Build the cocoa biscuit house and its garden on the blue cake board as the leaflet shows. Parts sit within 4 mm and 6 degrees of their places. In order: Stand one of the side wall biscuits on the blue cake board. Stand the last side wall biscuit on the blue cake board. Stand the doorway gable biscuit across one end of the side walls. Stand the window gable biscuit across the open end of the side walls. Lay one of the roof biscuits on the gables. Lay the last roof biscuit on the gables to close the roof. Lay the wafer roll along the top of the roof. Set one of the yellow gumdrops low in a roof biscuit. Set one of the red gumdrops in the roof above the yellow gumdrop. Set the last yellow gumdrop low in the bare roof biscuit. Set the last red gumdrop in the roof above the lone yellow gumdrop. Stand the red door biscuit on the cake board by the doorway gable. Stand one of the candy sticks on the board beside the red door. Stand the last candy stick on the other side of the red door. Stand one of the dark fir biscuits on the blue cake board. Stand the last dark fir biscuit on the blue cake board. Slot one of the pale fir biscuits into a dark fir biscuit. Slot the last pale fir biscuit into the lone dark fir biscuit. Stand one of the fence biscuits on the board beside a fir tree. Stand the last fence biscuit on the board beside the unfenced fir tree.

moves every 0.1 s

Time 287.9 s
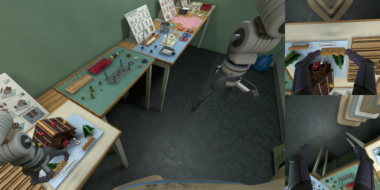C549 R562591320500600500407500463123t500430646i500570647e610508302 L415645278500600500448499414067t500544646i500461647e373548256

L505534517
L500525509
L498513503
hold
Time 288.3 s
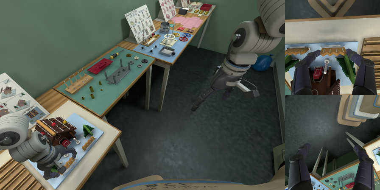C549 R562591320500600500407500463123t500430646i500570647e610508302 L416654282500600500448500414067t500544646i500461647e378555259

hold
hold
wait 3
L499499499
hold
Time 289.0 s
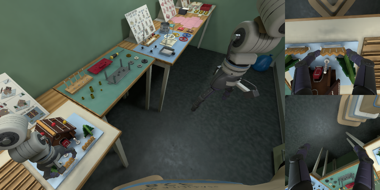C549 R562591320500600500407500463123t500430646i500570647e610508302 L416654282500600500448500414067t500544646i500461647e377555259

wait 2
L501500499
L501501500500499500500
L501503501499499501500
L501504500
